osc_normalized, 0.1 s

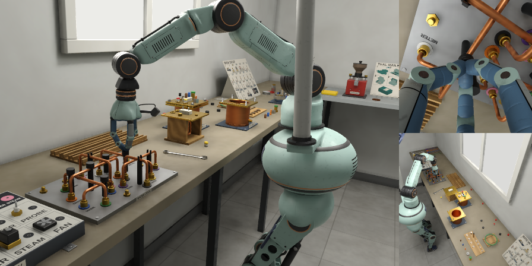R 396 475 946, 1 1 -100, 1 100 1, 0, tips 0 -6 146, 5 3 146, -5 3 146. Base. Camera -290 1300 1306, 44 -85 -28, -88 -47 5

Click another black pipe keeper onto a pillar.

[0.000, 0.001, 0.043, 0.000, 0.000, 0.000, 0.41, 0.000, 0.000, 0.000, 0.000, 0.000, 0.000, 0.000, 0.000, 0.000, 0.000, 0.000, 0.000]
